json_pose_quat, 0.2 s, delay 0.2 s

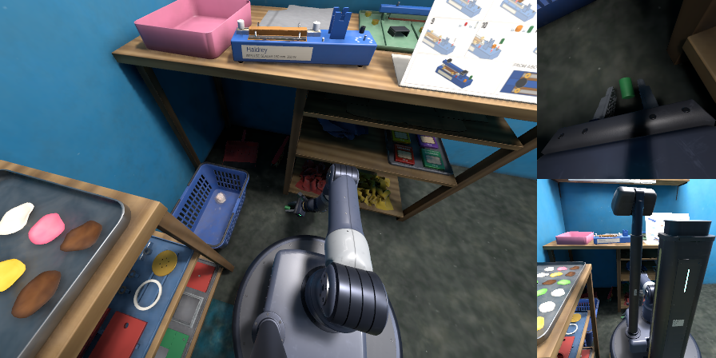R 498 163 22, 7 71 -70, 100 -10 1, 40. Base. Head 14 56. Camera 27 171 1045, 53 14 -84, 24 -97 0
{"arm": {"position": [0.498, 0.163, 0.022], "rotation": [0.257, -0.682, -0.622, -0.287], "gripper": 0.040}, "base": [0.000, 0.000, 0.000], "head": [0.245, 0.977]}

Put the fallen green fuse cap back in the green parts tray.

{"arm": {"position": [0.497, 0.169, 0.016], "rotation": [0.256, -0.682, -0.621, -0.288]}}
